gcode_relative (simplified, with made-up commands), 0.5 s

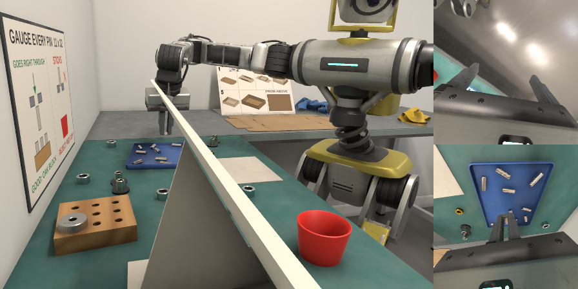R 375 -370 890, -13 -30 -94, 91 -41 0, 10. L 303 463 960, 0 0 -100, 0 100 0, 110. Base. Camera 882 324 1096, -69 -67 -28, -70 71 3

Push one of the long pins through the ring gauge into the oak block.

T1 G91 G1 X100.8 Y63.5 Z29.9 A18.4 B-8.4 C-12.6 S0.4
